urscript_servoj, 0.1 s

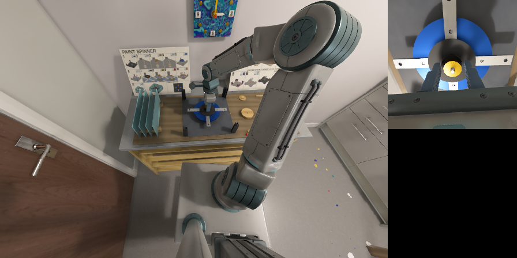R joints 21 28 43 116 -27 46 -60, 486 100 92, 0 0 -100, 99 11 -1, 40. Torso joints 514. Base. Camera -9 153 660, 51 3 -86, 5 -100 0
servoj([0.3749, 0.4896, 0.7468, 2.0297, -0.4629, 0.8003, -1.0386])
rq_move(161)
set_torso([0.514])
set_base([0.000, 0.000, 0.0000])

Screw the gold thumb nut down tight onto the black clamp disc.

servoj([0.4792, 0.5449, 0.8913, 2.0308, -0.5772, 0.8398, -1.4619])
set_base([0.000, 0.000, -0.0003])
